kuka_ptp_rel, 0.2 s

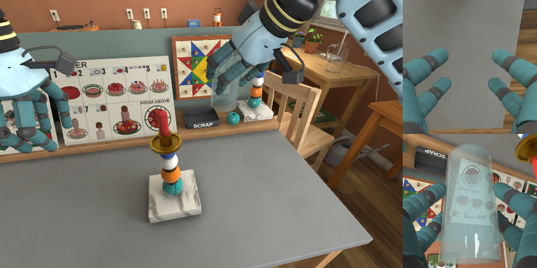R joints 103 47 -57 106 90 -97 -57, 492 -143 359, 54 29 -79, -47 89 0, 46, tips 19 -31 131, 19 31 131, -19 31 131, -19 -31 131. L joints 130 42 -98 91 -59 108 -132, 438 190 309, 0 0 -100, -100 7 0, 44, tips 19 30 131, 19 -30 131, -19 -30 131, -19 30 131. Torso joints 572. Base. Head -11 38. Camera 138 -16 505, 77 -16 -61, -20 -98 0

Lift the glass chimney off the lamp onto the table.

R: PTP_REL {A1 -4.93, A2 7.96, A3 0.15, A4 4.22, A5 -0.55, A6 3.48, A7 -2.36}
R: GRIP(31.1)
L: PTP_REL {A1 -0.70, A2 -8.93, A3 0.57, A4 -6.98, A5 1.14, A6 -0.92, A7 -1.43}
L: GRIP(44.6)
